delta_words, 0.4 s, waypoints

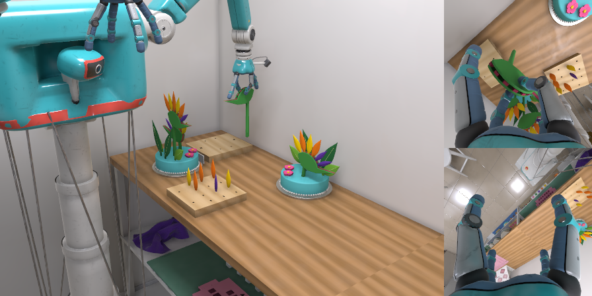R -192 134 906, 0 100 0, 83 0 56, 126, tips 0 -73 123, 72 0 123, 0 72 123, -72 0 123. L 80 433 1657, 2 100 5, 73 2 -68, 8, tips 0 9 122, 76 0 121, 0 -13 122, -81 0 120. Base. Camera 738, 0 37 93, 100 1 0

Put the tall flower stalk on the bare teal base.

R right 0 tipaway 0t500500500 L right 32 down 7 near 54 cw 28 close 8t500476482i500500500m500534472r496500497
